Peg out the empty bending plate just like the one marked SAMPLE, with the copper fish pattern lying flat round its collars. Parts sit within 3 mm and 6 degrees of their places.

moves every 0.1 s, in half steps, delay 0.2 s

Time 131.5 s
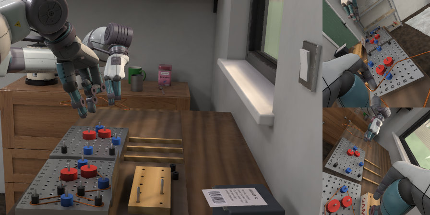C515 R459562479521598496537496593007t521539653i523577655m509555593e355547394 L460590594502600496493505600009t524464633i526424635m509445585e404575711

L494496454500538500500
L494496454500538500500
L493496455500536500500
L493496455500536500500
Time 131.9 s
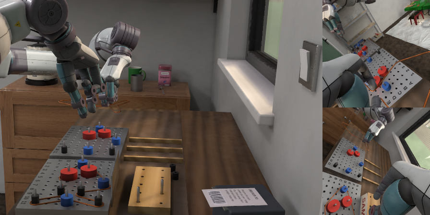C515 R459562480521598496537496593007t521539653i523577655m509555593e355546394 L459589585502600495521505598009t524464633i526424635m509445585e415576701

L493496455500538500500e549498439
L492496453502538501500e548498436
L492498453502538501500e545498437
L494500454500538500500e544500435
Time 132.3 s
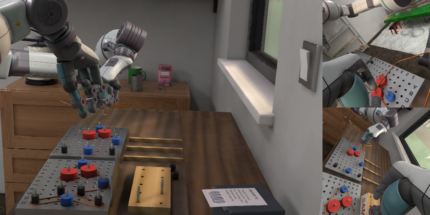C515 R459562480521598496537496593007t521539653i523577655m509555593e355546394 L457588575500600494547505588009t524464633i526424635m509445585e425578690

L494498457500538500500e540498437
L493498455500538500500
L491500454500536500500
L491502454502536501500
